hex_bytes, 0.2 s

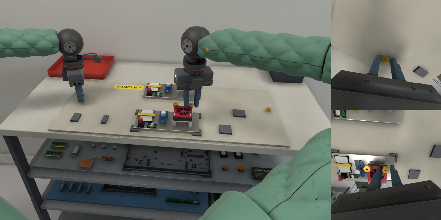R 87 494 741, -1 100 0, 98 1 19, 24. L -313 546 861, 0 100 0, 27 0 -96, 28. Camera 569, 0 58 82, 100 -1 0

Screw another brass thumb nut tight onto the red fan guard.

7FF8027FE8027FF7EDCA0800800800800800800BDE
